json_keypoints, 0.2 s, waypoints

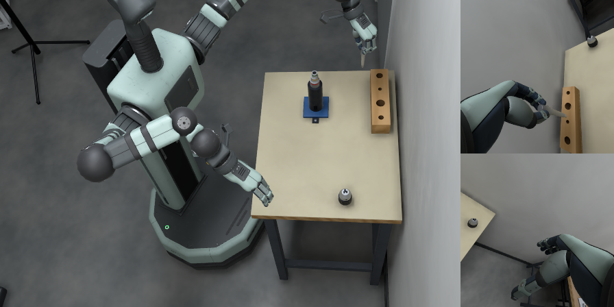R 497 -200 396, 0 0 -100, 100 0 0, 81, tips 13 -10 103, 18 89 104, 3 90 105, -11 90 102. L 528 431 280, 3 1 -100, -94 34 -3, 8, tips 13 -29 104, 20 -49 105, 6 -49 104, -8 -36 47. Base. Camera 941 -670 1611, -38 37 -84, 85 50 -16
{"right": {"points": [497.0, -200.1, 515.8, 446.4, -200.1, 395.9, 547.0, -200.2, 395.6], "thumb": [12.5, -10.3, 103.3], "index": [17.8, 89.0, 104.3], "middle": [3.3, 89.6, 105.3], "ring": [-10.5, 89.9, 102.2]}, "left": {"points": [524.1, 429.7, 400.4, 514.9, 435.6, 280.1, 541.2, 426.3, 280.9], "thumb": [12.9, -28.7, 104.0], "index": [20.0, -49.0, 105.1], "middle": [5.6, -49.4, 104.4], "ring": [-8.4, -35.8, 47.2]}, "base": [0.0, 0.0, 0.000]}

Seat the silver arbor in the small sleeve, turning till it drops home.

{"right": {"points": [496.9, -200.1, 515.8, 446.5, -200.1, 395.8, 547.1, -200.1, 395.8]}, "left": {"points": [489.3, 407.1, 416.4, 484.5, 412.4, 296.2, 502.1, 402.8, 296.8], "thumb": [13.8, -37.1, 101.3], "index": [19.0, -44.3, 103.4], "middle": [5.4, -45.6, 102.7], "ring": [-8.4, -35.1, 48.1]}, "base": [0.4, -0.4, 0.000]}
